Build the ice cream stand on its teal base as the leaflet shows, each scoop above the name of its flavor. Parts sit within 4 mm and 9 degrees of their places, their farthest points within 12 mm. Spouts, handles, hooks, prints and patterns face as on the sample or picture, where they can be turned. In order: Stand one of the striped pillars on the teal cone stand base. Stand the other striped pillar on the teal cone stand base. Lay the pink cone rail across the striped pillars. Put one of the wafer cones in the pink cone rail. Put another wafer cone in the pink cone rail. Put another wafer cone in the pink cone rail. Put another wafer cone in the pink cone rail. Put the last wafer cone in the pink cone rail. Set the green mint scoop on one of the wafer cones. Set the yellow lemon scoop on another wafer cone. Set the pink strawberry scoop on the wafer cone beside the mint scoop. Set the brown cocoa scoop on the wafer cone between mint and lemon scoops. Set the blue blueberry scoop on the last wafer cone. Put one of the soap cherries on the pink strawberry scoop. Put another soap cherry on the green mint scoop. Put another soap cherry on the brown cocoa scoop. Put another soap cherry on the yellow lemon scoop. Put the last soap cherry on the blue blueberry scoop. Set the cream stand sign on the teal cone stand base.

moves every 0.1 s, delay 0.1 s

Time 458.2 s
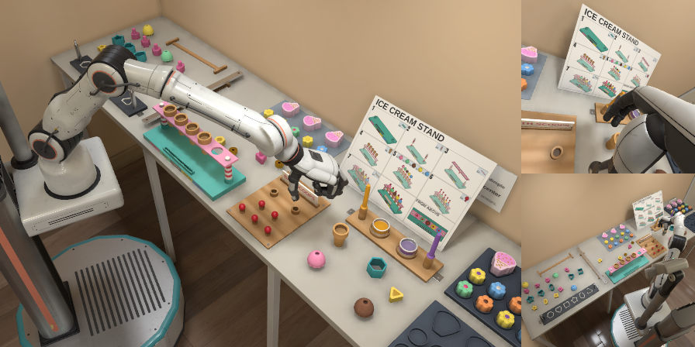C545 R536763493498600502598502519082t521515677i534618678m509618678r486557594l470555584e408668508

R538506469499509498500
R535507473499508498500
R526508480499507497500
R515508488499505498500
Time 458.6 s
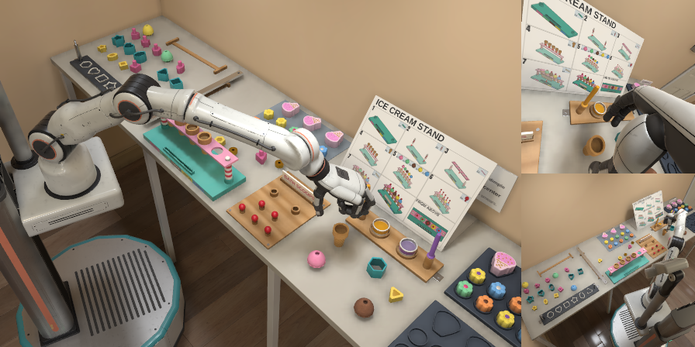C545 R552766480498600502600502505082t521515677i534618678m509618678r486557594l470555584e421685502

R507503495
R502500499
hold
hold
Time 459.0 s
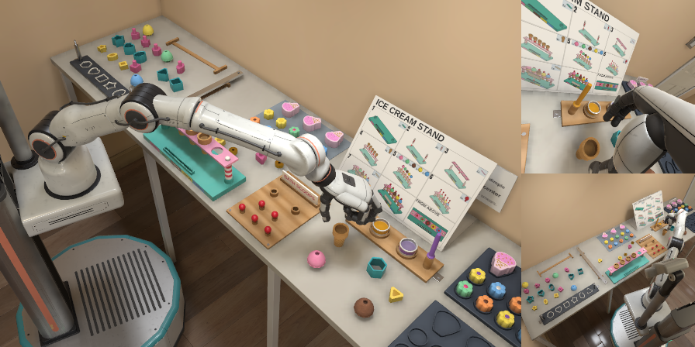C545 R555768478499600501600501502082t521515677i534618678m509618678r486557594l470555584e424691501

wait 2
R499498501
hold
R498498501
R498498501
hold
